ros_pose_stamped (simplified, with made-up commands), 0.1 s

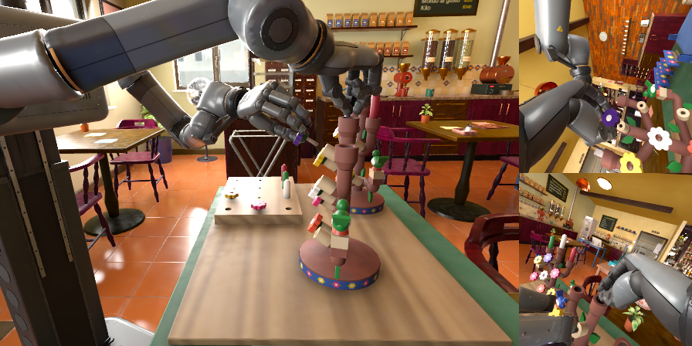R 754 98 324, 9 55 -83, 65 60 46, 0, tips 15 40 123, 24 51 125, 6 51 124, -13 42 61. L 669 86 279, 86 12 -49, -43 68 -59, 30, tips 17 -21 123, 26 -69 125, 6 -65 124, -14 -43 56. Base. Camera 824 -410 369, -41 86 -31, 91 42 -2
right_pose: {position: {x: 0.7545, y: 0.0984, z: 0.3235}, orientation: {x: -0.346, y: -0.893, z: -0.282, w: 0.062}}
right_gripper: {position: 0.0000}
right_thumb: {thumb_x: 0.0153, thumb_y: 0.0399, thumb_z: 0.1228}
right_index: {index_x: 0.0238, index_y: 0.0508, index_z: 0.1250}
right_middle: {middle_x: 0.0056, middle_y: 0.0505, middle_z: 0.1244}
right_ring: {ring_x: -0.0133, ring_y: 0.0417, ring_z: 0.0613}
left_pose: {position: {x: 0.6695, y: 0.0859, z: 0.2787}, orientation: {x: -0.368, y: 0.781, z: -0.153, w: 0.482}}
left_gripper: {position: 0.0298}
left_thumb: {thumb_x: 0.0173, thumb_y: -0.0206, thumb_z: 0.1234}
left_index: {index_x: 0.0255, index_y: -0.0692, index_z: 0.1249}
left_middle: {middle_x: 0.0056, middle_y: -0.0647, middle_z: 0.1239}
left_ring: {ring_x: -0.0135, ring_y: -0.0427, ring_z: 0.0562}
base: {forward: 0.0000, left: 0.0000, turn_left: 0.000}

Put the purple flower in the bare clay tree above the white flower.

right_pose: {position: {x: 0.7544, y: 0.0985, z: 0.3236}, orientation: {x: -0.346, y: -0.893, z: -0.282, w: 0.061}}
right_thumb: {thumb_x: 0.0159, thumb_y: 0.0421, thumb_z: 0.1219}
right_index: {index_x: 0.0237, index_y: 0.0488, index_z: 0.1247}
right_middle: {middle_x: 0.0056, middle_y: 0.0490, middle_z: 0.1234}
right_ring: {ring_x: -0.0134, ring_y: 0.0416, ring_z: 0.0605}
left_pose: {position: {x: 0.6709, y: 0.0869, z: 0.2776}, orientation: {x: -0.365, y: 0.782, z: -0.157, w: 0.481}}
left_gripper: {position: 0.0149}
left_thumb: {thumb_x: 0.0201, thumb_y: -0.0434, thumb_z: 0.1182}
left_index: {index_x: 0.0245, index_y: -0.0552, index_z: 0.1210}
left_middle: {middle_x: 0.0056, middle_y: -0.0555, middle_z: 0.1203}
left_ring: {ring_x: -0.0134, ring_y: -0.0423, ring_z: 0.0565}
base: {forward: -0.0001, left: 0.0000, turn_left: 0.000}
